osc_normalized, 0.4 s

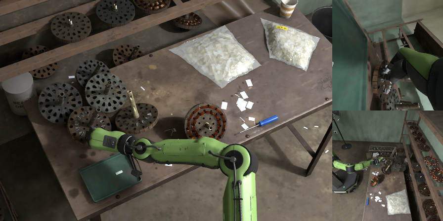R 610 -548 50, 55 -53 -65, 83 38 40, 2, tips 15 34 125, 16 57 126, 6 44 70, -10 40 63. Camera 177 244 1447, 14 -56 -82, -96 -28 3

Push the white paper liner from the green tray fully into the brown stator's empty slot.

[0.000, 0.000, 0.000, 0.000, 0.000, 0.000, 0.49, -0.001, -0.100, -0.006, -0.008, 0.103, -0.007, 0.000, 0.000, 0.013, 0.000, 0.000, 0.009]
